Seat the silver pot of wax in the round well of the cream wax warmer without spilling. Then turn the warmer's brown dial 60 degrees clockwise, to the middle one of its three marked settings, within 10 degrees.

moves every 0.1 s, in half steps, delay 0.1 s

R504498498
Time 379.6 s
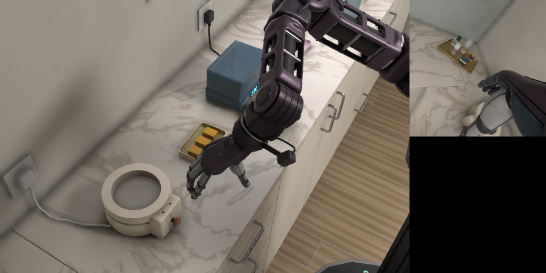C547 R509677382500600500403500477081t513490603i518589604m503590605r489590602l476588586e549624454

hold
R502500498i501500500r500491501l500498501
R502500498m501500500r500464495l502480506
Ri502500500m502500500r502446473l505455497
Rr502456456l506448473
Rl504466460
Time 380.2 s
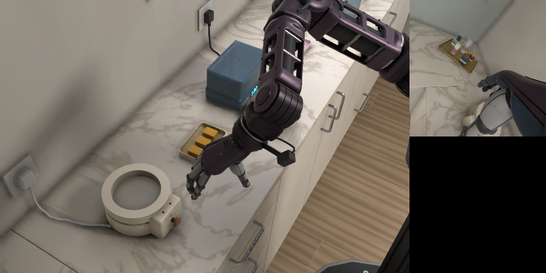C547 R509677382500600500403500477081t513490603i519589604m505590605r490543588l479555589e549624454

hold
Rl500500488
Rt500501500i500499500m500499500r500501495l500501495
R505500508500504500500t500512501i500485501m500488500r500501496
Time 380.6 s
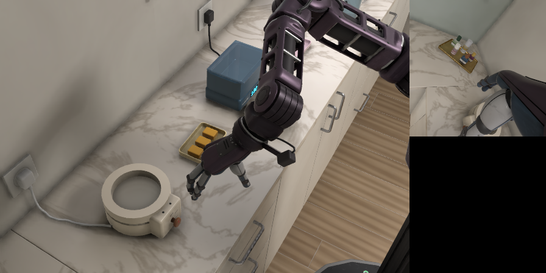C547 R509677382500600500403500477081t513489603i520589604m505590605r491533559l482532553e549624454

R508504525498508500500
R512510551494514500500t500514501i500487500m500488500
R516514577490522499500t500505500i500496500m500495500e519492571
R522516599488528499500t500506500i500497500m500495500e530488584
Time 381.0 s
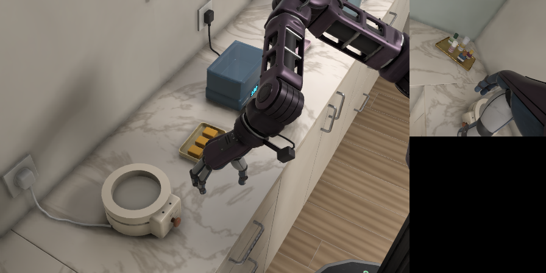C547 R511678389500600497401500484059t513503605i520573605m505577605r491534555l482533550e551624462

R524518608486532499500t500501500i500499500m500498500e535498596
R525522612486534499500t500511500i500495500m500496500r500500499
R523522615486534497500t500501500i500499500m500499500r501500500
R523524615488534497500t500512499i500494500m500494499r500500499
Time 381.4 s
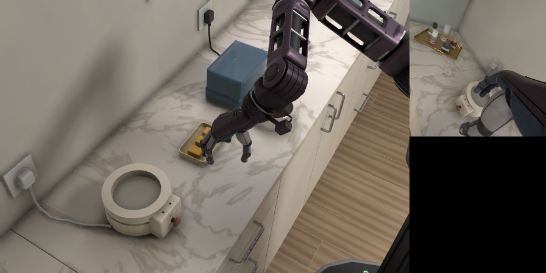C547 R515682410499599487400499506049t513509605i520570605m505573605r491534555l482533550e558627482

R525524614488534497500t500497500i500502500m500499500r500500501
R527526612488534497500i500502500e559550596
R529528612488534499500e569556593
R530530610488534499500e577566590
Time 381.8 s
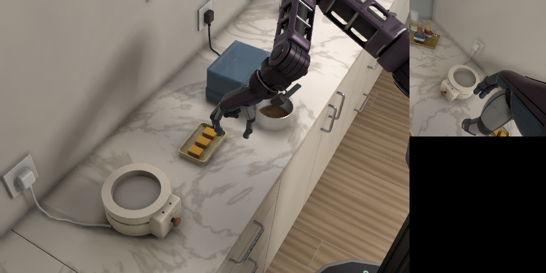C547 R519687433496597478404503528049t513509605i520570605m505571605r492534556l482533550e569636501

R530534610488534499500e583584584
R532538610486532497500e592592573
R532542608488532497500e597598567
R536544604488532497500
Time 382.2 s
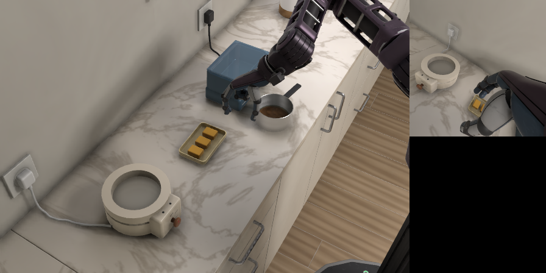C547 R525694455491595470413508548051t513508605i520571605m505571605r492534556l482533550e587654516

R536546604488532499500
R538548601488530499500e614568525
R538550599488530499500e609540514
R540552599490530499500e607514508
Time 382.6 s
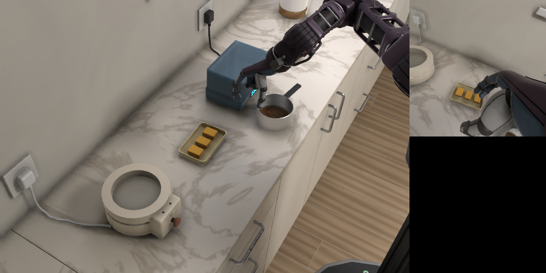C547 R532703475485592464425514564051t513508605i520571605m505571605r492534556l482533550e609668522

R540552597490530499500e600506502
R542554597490530499500e594512495
R542554597488530499500
R540554597488530499500
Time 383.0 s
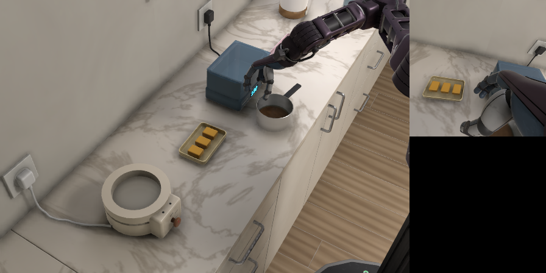C547 R540714494478589460439520577051t513508605i520571605m505571605r492534556l482533550e628670521

R542556597488530497500
R539554593488530497500e551516486
R537550587490528499500e541516487
R530540572492524501500e529512490
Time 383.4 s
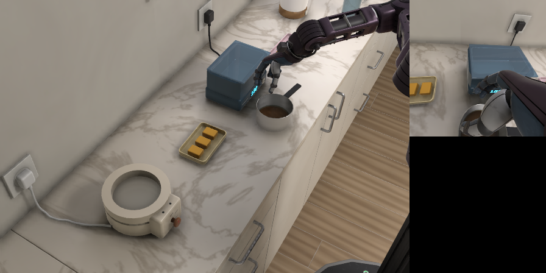C547 R547724514471586457456528585051t513508605i520571605m505571605r492534556l482533550e639673518

R522530552494516498500e519510492
R512518529498510498500e506504498
R505508512e500500500
hold
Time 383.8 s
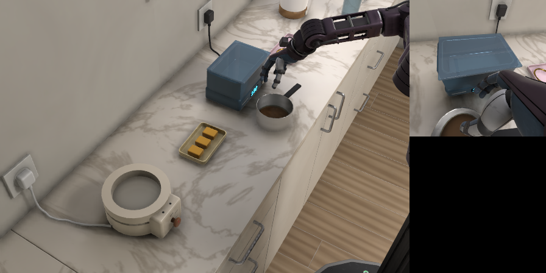C547 R551730523467584457465531588051t513508605i520571605m505571605r492534556l482533550e641674518

hold
R500498498500500500500
hold
R498504498t500505500i500495500m500495500
R498520496
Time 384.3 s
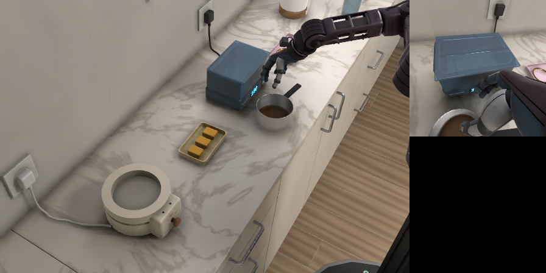C547 R551730524467584457465531588051t513508605i520571605m505571605r492534556l482533550e641673518

R498538496i500495500m500495500
R498560496t500504500i500495500m500495500e488522499
R498572496t500504500i500495500m500495500
R498566496t500504500i500495500m500495500
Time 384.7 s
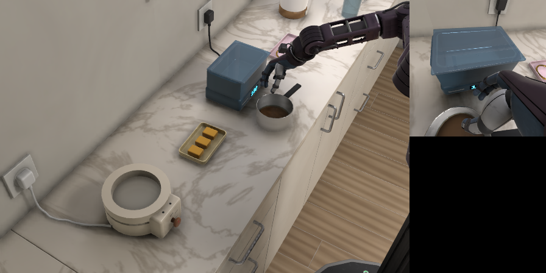C547 R551739523467584457465531588039t513513605i520564605m505564605r492534556l482533550e639677518

R500550498500500500500t500504500i500495500m500495500
R500526498t500504500i500495500m500495500
Rt500505500i500495500m500495500
Rt500505500i500495500m500495500
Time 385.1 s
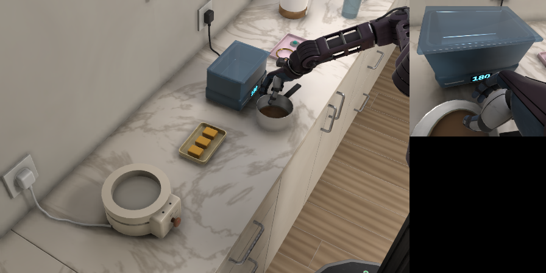C547 R551747523467584457465532588028t513518605i520558605m505558605r492534556l482533550e637679518

Rt500505500i500495500m500495500
Rt500505500i500495500m500495500
Rt500505500i500494500m500495500
Rt500505500i500494500m500495500
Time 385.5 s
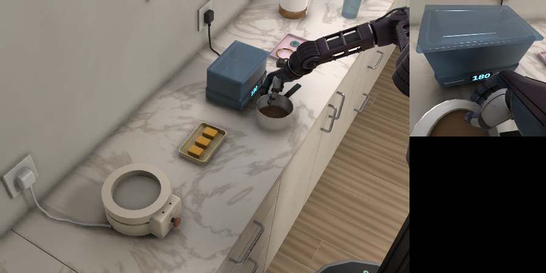C547 R551747523467584457465532588016t513524605i520552606m505552606r492534556l482533550e637679518

Rt500506500i500494500m500494500
Rt499506500i500494500m500494500
Rt499506500i500494500m500494500
Rt500503499i500496499m500497499
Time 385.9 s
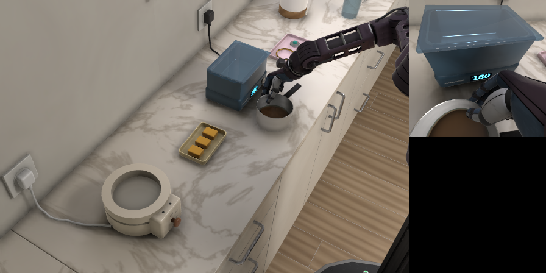C547 R551747523467584457465532588003t513529605i520545606m505545606r492534556l482533550e637679518

Rt501512495i499495497m500496497r500500499
R498500498t503525488i497489494m499490493r500500497l501500498
Rt505535480i495484491m499485490
Rt505532481
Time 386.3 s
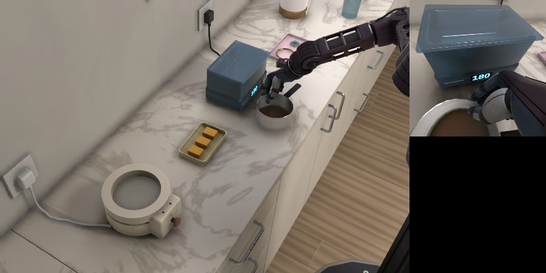C547 R551747523467584457465532588000t513532604i521543605m504543604r492534554l482533549e637679518

Rt505532481i495484492r500500498l501500498
Rr500500498
Rr500500498l500500498
hold
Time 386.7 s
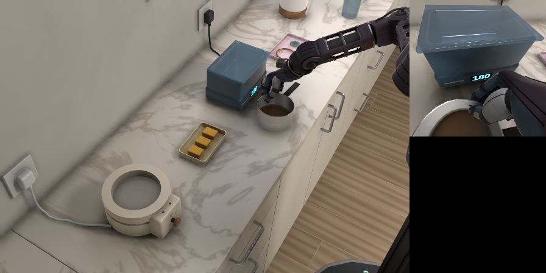C547 R551747523467584457465531588000t512533604i519543605m504544604r492534552l483533546e637679518

R500498494i496484491r500500498l500500498
hold
hold
Rr500501498l500501499
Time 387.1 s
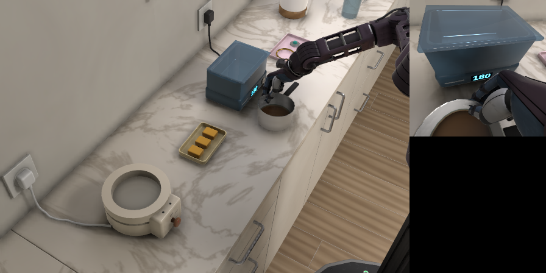C547 R551747523467584457465531588000t512533604i520542605m504544604r492534550l482533545e637679518

hold
hold
R496490496
R493476492i496485492r500501499l500501499
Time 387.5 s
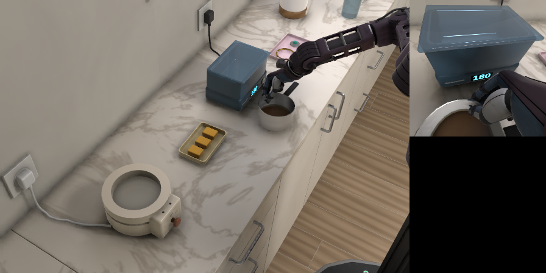C547 R551747523467584457465531588000t512533604i520542605m504544605r492534548l482534544e637679518

R489454489500502500500e502492502
R485434483m499483489e500490502
R478412478500502500500e494484504
R472396472498502500500e487474509
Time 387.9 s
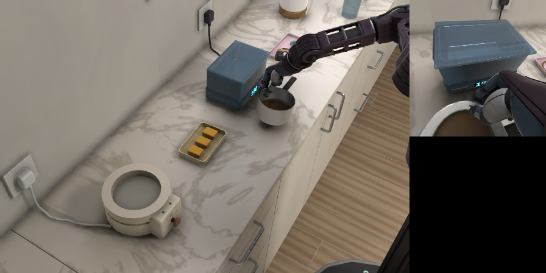C547 R548735520466584458466531589000t511533603i519542604m505545605r492535548l482535543e638676518

R457398461498504500500e465476513
R442410448500504498500e441480517
R425434434500506498500e411482517
R416460424500506500500
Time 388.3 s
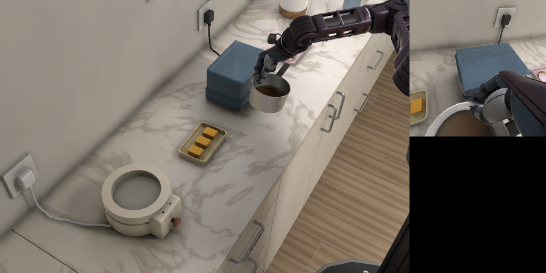C547 R538718512465584459469531590000t511533603i519541604m506545605r492535548l482535543e627672521

R410482419498508500500
R409494417498506500500t508531482m498482488r499501499
R409498415498508498500
R409498417500508500500
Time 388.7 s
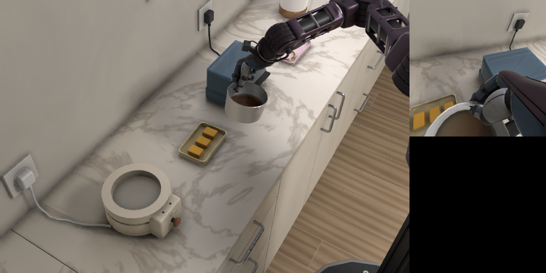C547 R520716496463584460474532591000t511533604i519541604m505545605r491536547l482535543e603664521

R409496417500508500500
R409496417500506500500
R411498417500506500500
R411496417500508500500e388468428
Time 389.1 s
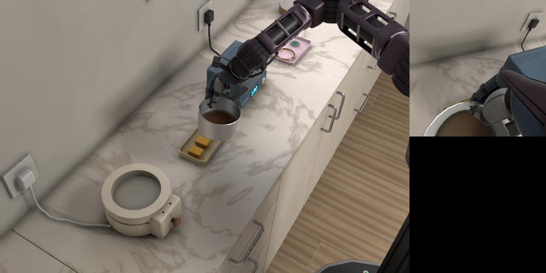C547 R502716480462584462478531592000t511533604i519541604m505545605r491536547l482535543e578657512

R411496417498508500500e396472420
R412494419500508500500
R412496419500506500500
R414496418500506500500
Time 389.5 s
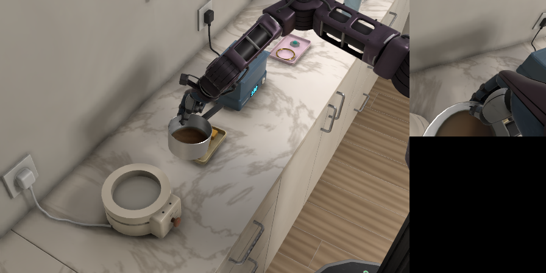C547 R483716464460585464483531593000t511533604i519541604m505545605r491536547l482535543e558653494

R414498418498506502500
R414500420498508502500t509531482i497486493
R420504426
R431508435500504500500
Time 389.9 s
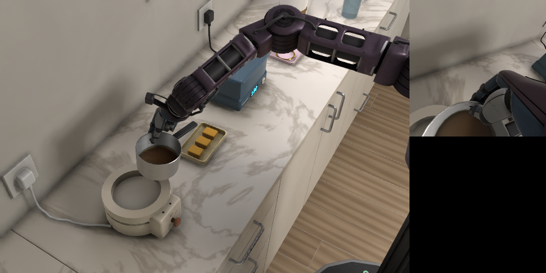C547 R466717448458584466487532594000t511533604i518542605m505545605r491536547l482535543e545656472

R448510450
R463510467
R481506483
R494502494
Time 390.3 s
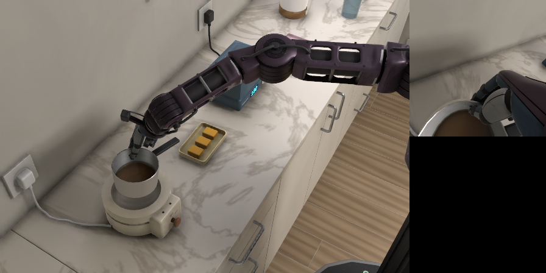C547 R457720441458584466488532594000t512533604i518542605m505545605r491536547l482535543e541661457

hold
hold
R504496500
hold
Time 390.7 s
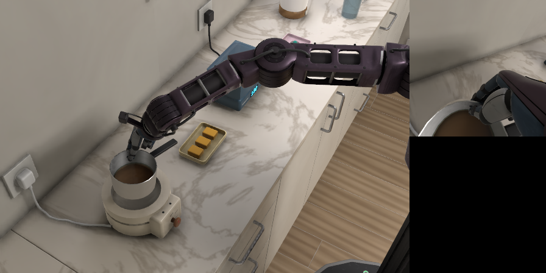C547 R457720441458584466488532594000t512533604i518542605m505545605r491536547l482535543e541662456

hold
R506494500
R506494502
hold
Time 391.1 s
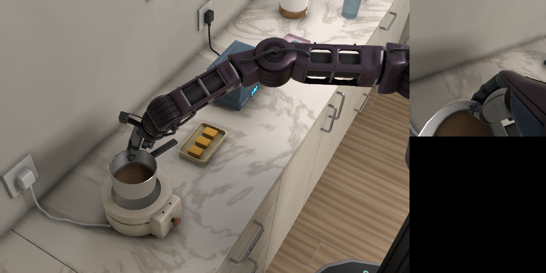C547 R457720441458584467488531594000t512533604i518542605m505545605r491536547l482535543e541661457

hold
hold
R502506494502500496500
R501518490501500492500
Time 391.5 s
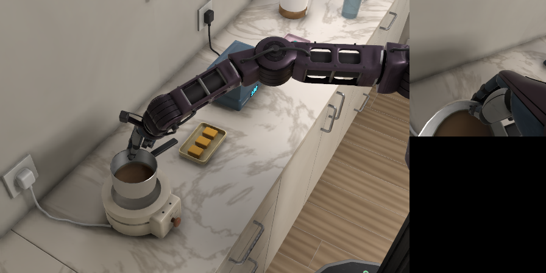C547 R457720441459585467488531594000t512533604i518542605m505544605r491536547l482535543e541662456

R501534490503500490500
R501542492501500492500
R502538496502500496500
R504530498
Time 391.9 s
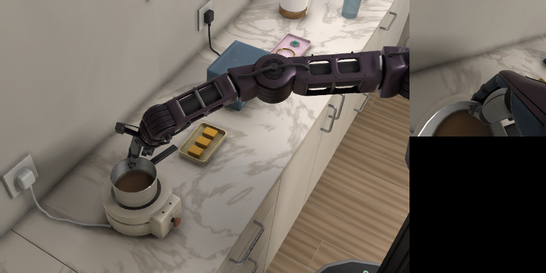C547 R457728439464587468490530595000t512533604i518542605m505544605r491536547l482535543e540669447

R504522500
R504518500m499481487
hold
hold
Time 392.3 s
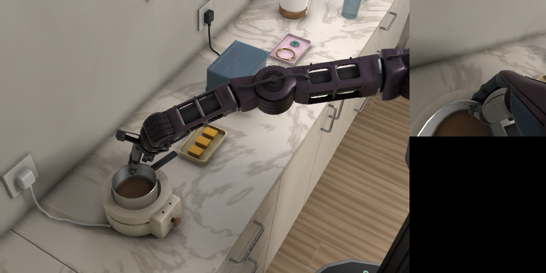C547 R457732439463588468490530595000t512533604i518542605m505544604r491536547l482535543e541672444

hold
R504498500
hold
Rt501500498i500500501m500499500l501500500
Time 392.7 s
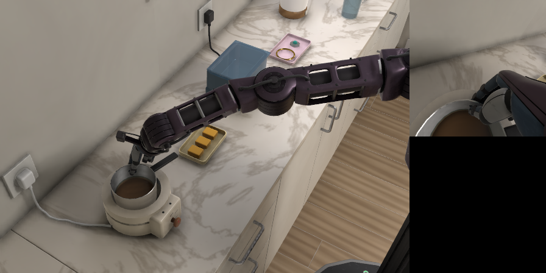C547 R457732439463588468490530595000t512533604i518542605m505544604r491536547l482535543e541672444

Rt499484500m500500501
Rt500484500i500499500m500499500
Rt499482500i500498499
Rt499491500i500499499m500499499
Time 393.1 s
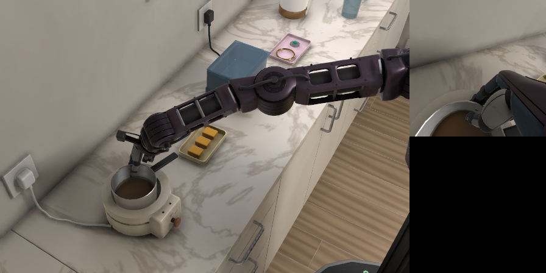C547 R457732440463587468490530595013t511518604i518543606m505544605r491536547l482535543e541672445

Rt499499500i500500499
Rt499504501
hold
R504498498
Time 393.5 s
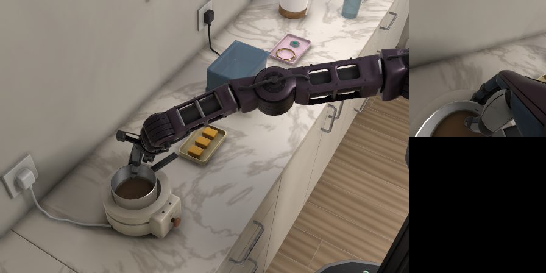C547 R457732440463587468490530595014t510518604i518543605m505545605r491536547l482535543e541672445

Rt500502500
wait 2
R502482500m500499500
R502462500t500499500m500499500
R512436495502506500500t500497500i500502500m500502500
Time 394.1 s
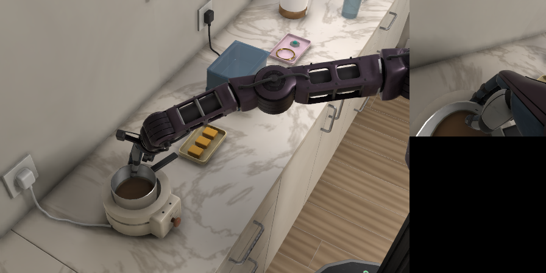C547 R457729440464588468490530595013t510519604i518543605m505545605r491536547l482535543e540670446

R527426486502514502500t500495500i500505500m500504500
R549444464504524504500t501490500i500517501m500514500r500500501l500499501
R568472447506532504500t501481500i500528501m500525500r501497503l500499504
R579496434508538503500t502486500i501524500m500521500r500498505
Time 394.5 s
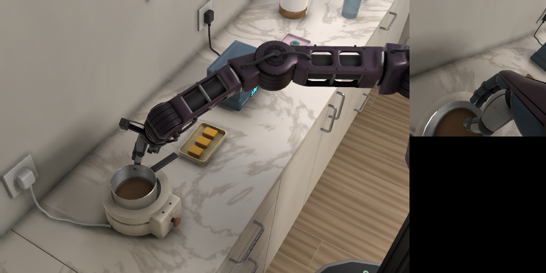C547 R464719434458587476503528596038t511509605i518559606m505558606r491535548l482534544e540659453

R581504430508540503500t501494500i501516500m500517500r500499503l500499503
R581506430508540503500t501501500r500500502l501498503e500440422
R581506432508540503500i501503500r500500502e503442408
R579512434510540505500e511462405
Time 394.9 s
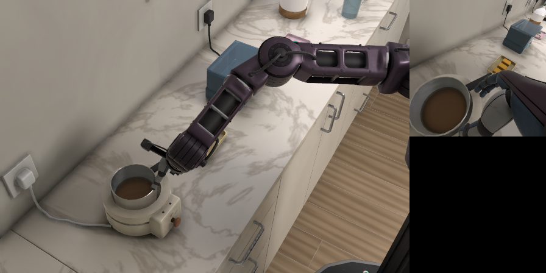C547 R479720422451587493527523593060t512503605i520575606m505575606r492534552l482532548e541650442

R575526434508540503500r500500502l500500501e515490407
R562550443506534504500r500500502e513520413
R546568452506528502500e514548425
R532568467504520502500r500500502l500501501
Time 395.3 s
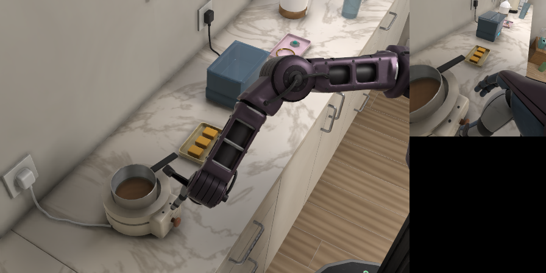C547 R491729411449585509548519586060t512503605i520575606m505575606r492534554l482532549e543653425

R520550478502512502500
R511526489
R506508496500502500500
hold
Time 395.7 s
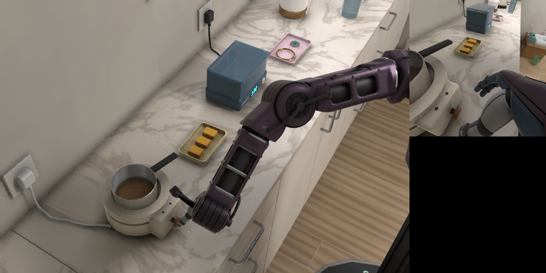C547 R493736409449585513552519583060t512503605i520575606m505575606r492534556l482533550e544659421

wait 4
R502500500
hold
hold
hold
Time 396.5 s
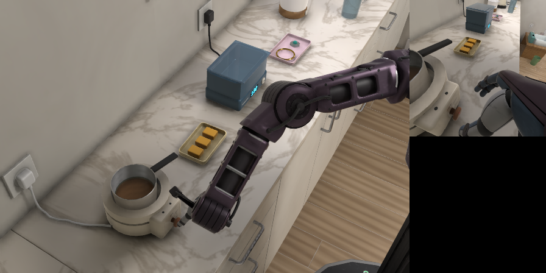C547 R493736409449585513553519583060t512503605i520575606m505575606r492534556l482533550e544659421

R494510500t500511500i500490500m500488500
R484522503
R477538508t500511500i500490500m500488500
R473544510t500510500i500488500m500487500
R475544508500498502500t500510500i500487500m500487500
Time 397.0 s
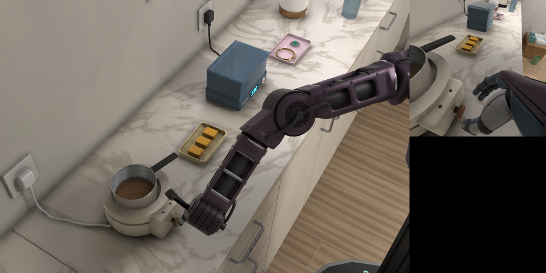C547 R490741410449585513553519583037t512514605i520565606m505563606r492534556l482533550e545669419

R482534503t500510499i500488499m500493499
R490518501m500495499
Rt501507498i499495499m500495498r500500499
Rt502517495i498491497m500489496r500500498l500500498
